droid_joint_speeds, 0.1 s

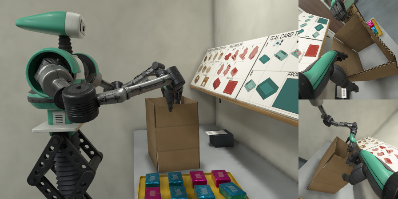R joints 58 57 -52 95 127 -65 -63, 466 -127 328, 2 45 -89, 7 89 45, 34, tips 15 22 124, 21 72 125, 4 71 126, -12 72 121, -27 73 110. L joints 44 45 -28 102 79 -83 -38, 494 184 295, 13 3 -99, -32 95 -1, 96, tips 15 12 123, 21 -106 124, 4 -107 125, -13 -107 122, -28 -105 102. Torso joints 367. Base. Camera 366 -1170 503, 1 99 -14, 100 -2 -6

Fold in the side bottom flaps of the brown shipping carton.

[-0.01, 0.03, -0.23, 0.03, 0.12, 0.24, -0.16, 0.64, 0.000, 0.000, 0.000, 0.000, 0.000, 0.000, 0.000, 0.000, 0.000, 0.000, 0.000, 0.000, 0.000, 0.000, 0.000, 0.06, -0.03, -0.02, -0.01, -0.06, -0.01, 0.10, 0.00, 0.000, 0.000, 0.000, 0.000, 0.000, 0.000, 0.000, 0.000, 0.000, 0.000, 0.000, 0.000, 0.000, 0.000, 0.000, -0.006, 0.000, 0.000, 0.00]
